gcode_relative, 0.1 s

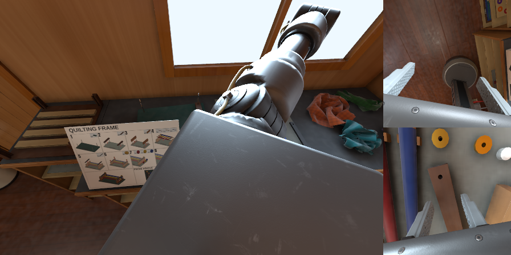R -25 -765 51, 0 0 -100, -76 65 0, 49. L 538 332 417, 0 0 -100, 0 -100 0, 110. Base. Head -64 53. Camera 82 -67 700, 26 -55 -80, -90 -44 0

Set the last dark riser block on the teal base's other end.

T1 G91 G1 X0.9 Y1.3 Z-7.5
